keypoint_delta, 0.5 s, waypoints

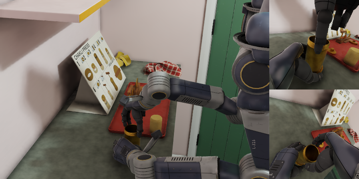R 11 597 925, 0 100 0, -51 0 86, 64, tips 15 7 124, 24 86 125, 6 86 125, -10 40 66, -21 39 59. L 14 684 927, 26 61 75, 84 24 -49, 58, tips 15 -10 124, 21 -82 126, 4 -83 125, -12 -83 122, -28 -80 109. Base. Camera 1511, 1 44 90, 100 -3 0

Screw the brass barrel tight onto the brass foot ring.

R499500500537500574464500428t500500500i500500500m500500500r500500500l500500500 L500501500487497508512504494t499487499i500505500m499502500r500502500l500500500
